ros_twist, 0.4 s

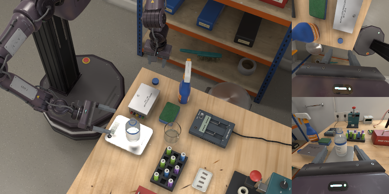R 441 -381 129, 93 28 -26, 29 -96 0, 88. L 494 -51 155, 0 0 -100, -99 -15 0, 50. Camera 894 -1031 1643, -21 46 -86, 90 44 1

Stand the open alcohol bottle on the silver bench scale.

finished: true
